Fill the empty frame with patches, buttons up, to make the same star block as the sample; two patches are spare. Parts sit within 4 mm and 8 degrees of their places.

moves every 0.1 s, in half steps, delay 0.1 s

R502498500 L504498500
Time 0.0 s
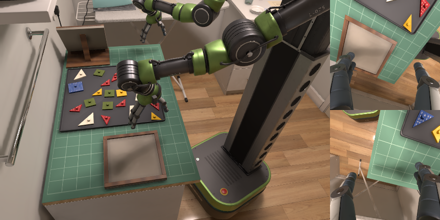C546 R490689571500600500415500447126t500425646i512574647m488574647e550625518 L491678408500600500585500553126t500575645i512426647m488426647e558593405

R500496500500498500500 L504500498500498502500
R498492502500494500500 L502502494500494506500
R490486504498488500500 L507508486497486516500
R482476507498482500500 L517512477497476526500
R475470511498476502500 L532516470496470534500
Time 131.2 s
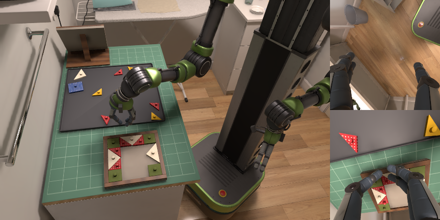C546 R464699426500600499600500495010t500485645i512513647m488513647e543666481 L608714387488590458555541573126t500575645i512426647m488426647e680650440

R494498688502582500500
R494498688502586498500
R494500690502590498500
R494500688502592498500
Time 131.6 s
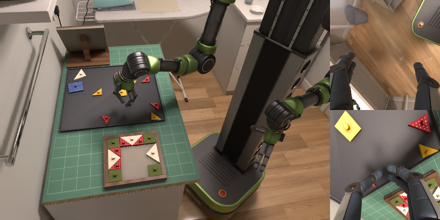C546 R463699455500600499588499452010t500485645i512513647m488513647e548668490 L608714387488590458555542573126t500575645i512426647m488426647e680650440

R494500688502592500500
R495500686502594500500
R495508686502594500500
R495518686504594499500
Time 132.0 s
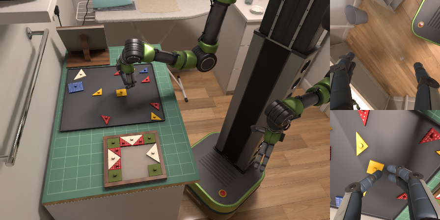C546 R462699484500600499553499415010t500485645i512513647m488513647e550668493 L608714387488590458555542573126t500575645i512426647m488426647e680650440

R495530682504592499500
R494534676504588499500
R496532660502580500500
R495528640502570500500
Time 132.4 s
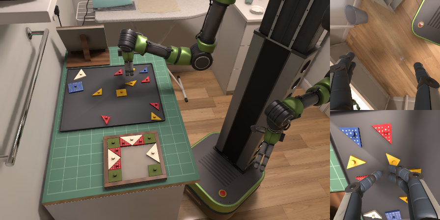C546 R461704512500600499507499400010t500485645i512513647m488513647e546668496 L608714387488590458555542573126t500575645i512426647m488426647e680650440

R497524611502556500500
R498520585502542498500
R499516557502528498500
R499510535502516500500
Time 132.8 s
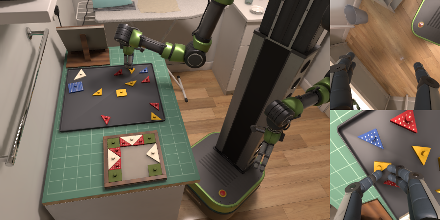C546 R460707527500600499481499402010t500485645i512513647m488513647e540667499 L608714387488590458555542573126t500575645i512426647m488426647e680650440

R501506516
hold
hold
hold
hold
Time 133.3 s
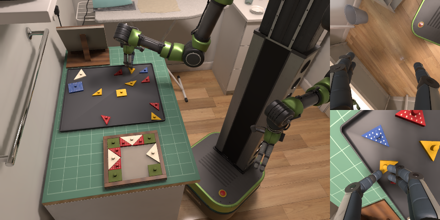C546 R460708529500600500478500403010t500485645i512513647m488513647e540667499 L608714387488590458555542573126t500575645i512426647m488426647e680650440

hold
hold
R500500498
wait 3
R504506499
R504512499
R504516499
R504514501
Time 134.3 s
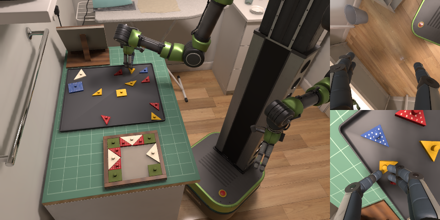C546 R460710529500600500478500403010t500485645i512513647m488513647e540667499 L608714387488590458555542573126t500575645i512426647m488426647e680650440

hold
R502504500
hold
Rt500504500i500496500m500496500
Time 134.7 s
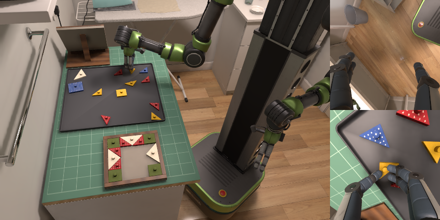C546 R460711529500600500478500403010t500485645i512513647m488513647e541667499 L608714387488590458555542573126t500575645i512426647m488426647e680650440

Rt500505500i500495500m500495500
Rt500505500i500495500m500495500
Rt500505500i500495500m500495500
Rt500501500i500499500m500499500
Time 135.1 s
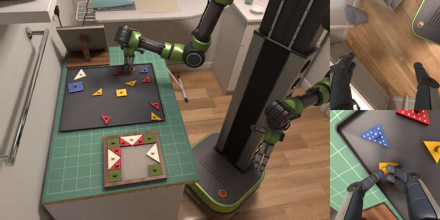C546 R460711529500600500478500403002t500490646i512509647m488508647e541667499 L608714387488590458555542573126t500575645i512426647m488426647e680650440

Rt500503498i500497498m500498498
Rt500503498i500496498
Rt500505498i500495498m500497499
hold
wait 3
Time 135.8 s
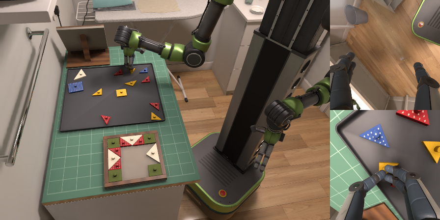C546 R460711529500600500478500403000t500493644i512508646m488505646e541667499 L608714387488590458555542573126t500575645i512426647m488426647e680650440

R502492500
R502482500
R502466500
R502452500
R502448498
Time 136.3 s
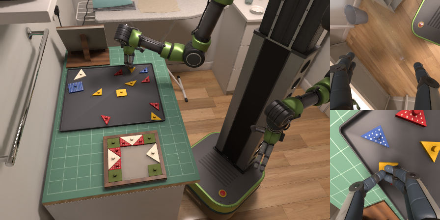C546 R460707529500600500478500403000t500493644i512507646m488505646e540667499 L608714387488590458555542573126t500575645i512426647m488426647e680650440

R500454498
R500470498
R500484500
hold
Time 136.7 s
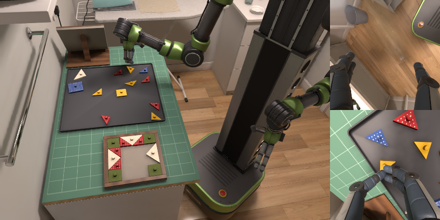C546 R460702529500600500478500403000t500494644i512505646m488505646e539667499 L608714387488590458555542573126t500575645i512426647m488426647e680650440

hold
hold
R500506502t500501500i500499500
R496516501t500497500i500503500m500503500
R493522503t500493501i500507501m500507501
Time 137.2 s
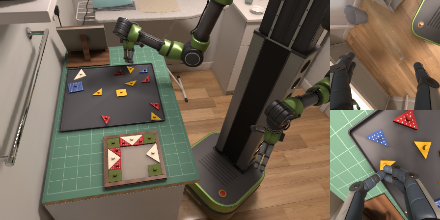C546 R460702529500600500478500403000t500494644i512505646m488505646e539667499 L608714387488590458555542573126t500575645i512426647m488426647e680650440

R491522504t500492501i500508501m500508501
R491522504500502500500i500506501
R495520503
R498518502
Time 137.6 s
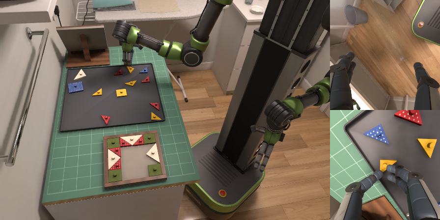C546 R458706530500600500477500403009t500486645i512513647m488512647e538666499 L608714387488590458555542573126t500575645i512426647m488426647e680650440

R500516500
hold
R502506498
hold
